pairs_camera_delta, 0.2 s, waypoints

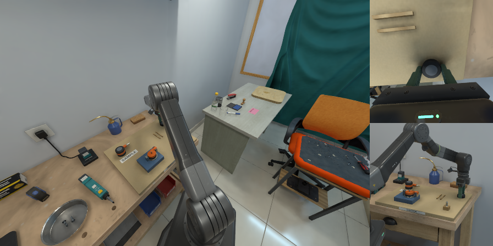R -174 -1 983, 0 77 63, -77 -41 50, 49. Base. Camera 659, 0 -77 -63

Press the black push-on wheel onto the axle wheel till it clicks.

position x=+0 y=+0 z=+0 rotation rx=+0.1 ry=+0.0 rz=+0.0 grip=-14 | base forward=+0 left=+0 turn_left=+0.0
